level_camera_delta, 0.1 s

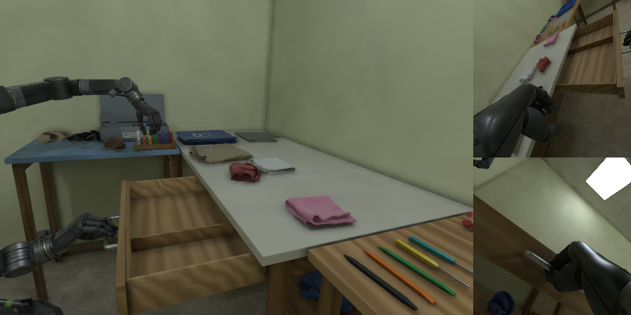R -344 420 689, 87 34 35, 32 -94 13, 0, tips 16 45 123, 21 53 126, 5 47 123, -12 47 121, -27 59 109. L -378 212 1151, 8 100 -5, -88 9 46, 25, tips 15 -27 124, 21 -67 125, 4 -67 125, -12 -67 122, -28 -69 109. Base. Camera 1139, 1 26 96, 100 -4 0

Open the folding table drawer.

R495499496500500500500t502526486i498479491m500495497r500498499l500498500 L500500500500500500501t500500500m500500500r500500500l500500500 B500500500
